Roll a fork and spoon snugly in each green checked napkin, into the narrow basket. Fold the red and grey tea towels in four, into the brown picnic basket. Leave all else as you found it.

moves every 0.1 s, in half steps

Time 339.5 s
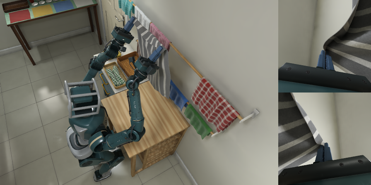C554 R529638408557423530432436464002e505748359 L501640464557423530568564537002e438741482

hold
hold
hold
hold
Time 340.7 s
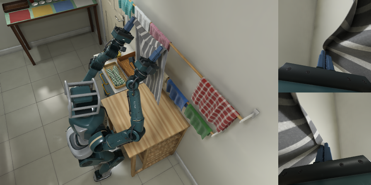C554 R529638408557423530432436464002e505748359 L501640464557423530568564537002e438741482

hold
hold
hold
hold
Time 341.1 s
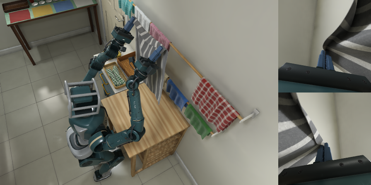C554 R529638408557423530432436464002e505748359 L501640464557423530568564537002e438741482

hold
hold
hold
hold
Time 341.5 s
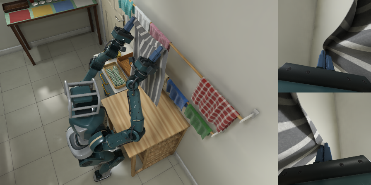C554 R529638408557423530432436464002e505748359 L501640464557423530568564537002e438741482

hold
hold
hold
hold
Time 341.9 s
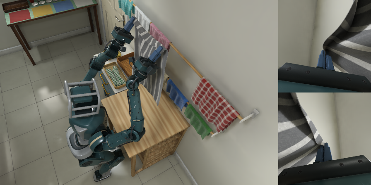C554 R529638408557423530432436464002e505748359 L501640464557423530568564537002e438741482

hold
hold
hold
hold
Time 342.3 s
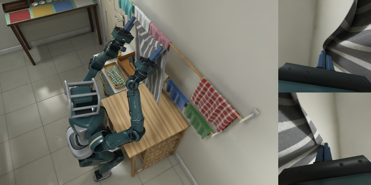C554 R529638408557423530432436464002e505748359 L501640464557423530568564537002e438741482

hold
hold
hold
hold
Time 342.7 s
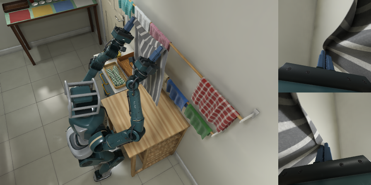C554 R529638408557423530432436464002e505748359 L501640464557423530568564537002e438741482

hold
hold
hold
hold
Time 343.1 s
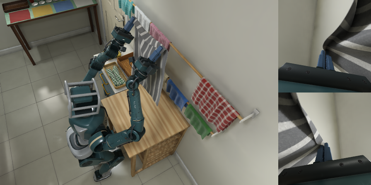C554 R529638408557423530432436464002e505748359 L501640464557423530568564537002e438741482

hold
hold
hold
hold
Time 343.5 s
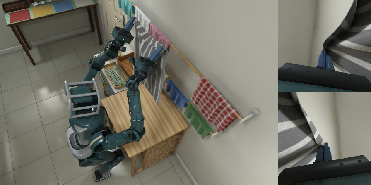C554 R529638408557423530432436464002e505748359 L501640464557423530568564537002e438741482

hold
hold
hold
hold
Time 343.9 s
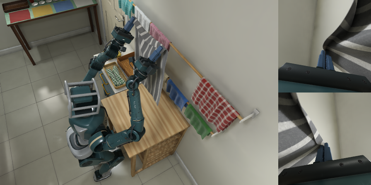C554 R529638408557423530432436464002e505748359 L501640464557423530568564537002e438741482

hold
hold
hold
hold
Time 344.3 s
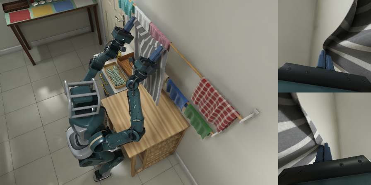C554 R529638408557423530432436464002e505748359 L501640464557423530568564537002e438741482

hold
hold
R504506501498500506500 L504506501496500505500e492496499
R507514503494500511500 L507514503494500511500
R511524506493500512500 L511526506493500514500
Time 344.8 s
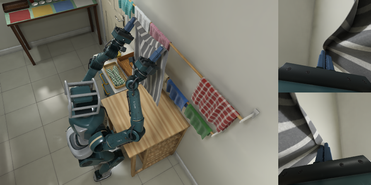C554 R530640409559426532435433465002e505748359 L502642464559426532565567535002e437740482

R516534508493500512500 L517536511493500514500
R523546513493500514500 L525546514493500514500
R527554512493500514500 L527552514493500512500
R527562514493500514500e518522479 L527558514493500512500
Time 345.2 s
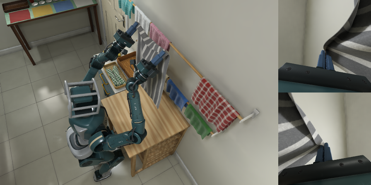C554 R534649411566434536442425469002e508751356 L506651467566434535558575532002e438742487

R529564515493500512500e519524477 L529564515493500514500
R530570516493500514500 L532570516491500514500
R532572516493500514500 L534572517491500514500
R530572516493500514500 L532572518493500512500
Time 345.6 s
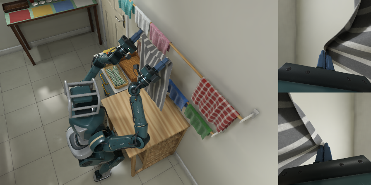C554 R540663414572443539449418473002e512757352 L513665470572443539551582527002e441747494

R529570515493500512500 L529570515493500512500
R527568514493500512500 L526568516493500514500e505518526
R527568512493500514500 L527566514493500514500e502516522
R525566514492500516500 L527566514492500516500
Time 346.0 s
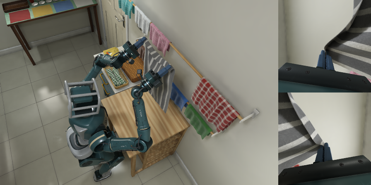C554 R546678417577452541457413477002e516763349 L518680473577452541542588523002e442752500

R523568513491500518500 L527566512491500518500
R525570514490500520500 L525568514489500517500
R525570514489500519500e506516485 L525570514489500517500
R525572514489500517500e506516485 L527572514490500520500
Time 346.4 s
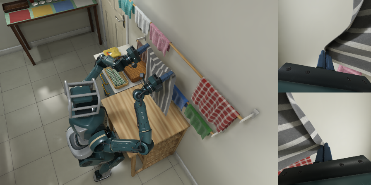C554 R551691420582463544468407482002e518767346 L523693476582463544533593517002e444756504

R523574513491500518500e507518488 L525574514490500520500
R524574511491500518500 L523574513491500518500
R523574513490500520500 L523574513489500517500
R520572510489500519500 L521572512489500517500
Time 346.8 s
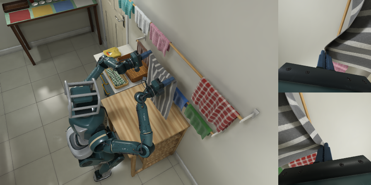C554 R557709423586480546482402490002e520771344 L529711479586479546518598510002e447761507

R518570509489500517500 L520570510489500519500
R514568507491500518500 L516566508490500520500e505514510
R511564506491500518500 L513564505491500518500
R507562505492500516500 L509562505493500514500
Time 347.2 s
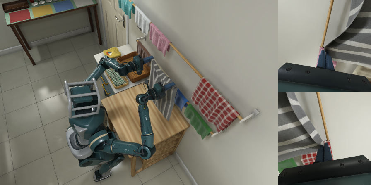C554 R560721424588492547493400496002e521775343 L532723480588493547506600504002e448765509

R507562505493500514500 L507562505493500512500
R507564503493500512500 L507562505493500512500
R506562502494500511500 L506562502493500512500
R504564501494500511500e501516485 L506564502493500512500
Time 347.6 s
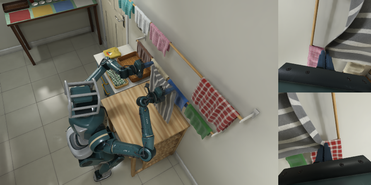C554 R561735425588503547503400502002e522779341 L533737481588503547497600499002e450770512

R503562503494500511500 L506562502494500511500
R504556501493500512500 L506558502494500511500
R504554501493500512500 L504554501493500512500
R502546501494500511500 L503546503493500512500
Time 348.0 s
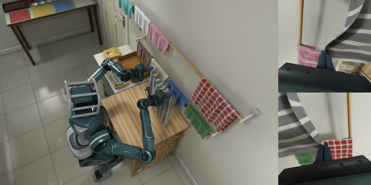C554 R562749426587514547512401507002e523782338 L534751482587514546488599493002e451775514

R502540501494500511500 L502538501494500511500
R500528500493500512500 L500528500494500511500e500500500
R500518500494500511500 L500518500494500511500
R499508502497500507500 L499508502497500507500
